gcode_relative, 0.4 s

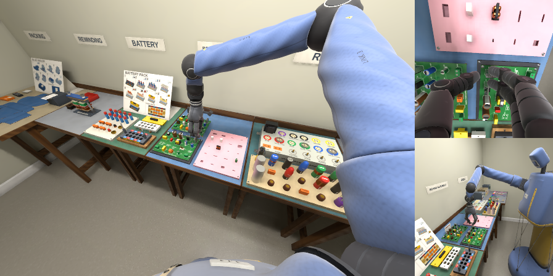R 746 -32 902, -1 1 -100, -89 46 2, 16, tips 0 -20 177, 15 18 178, -15 19 178. Base. Head -7 43. Camera 140 -14 1424, 72 -9 -69, -12 -99 0

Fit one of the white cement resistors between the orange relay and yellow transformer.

G91 G1 X-18.4 Y-95.3 Z-9.0 A-0.2 B-0.6 C-0.1 S16.1
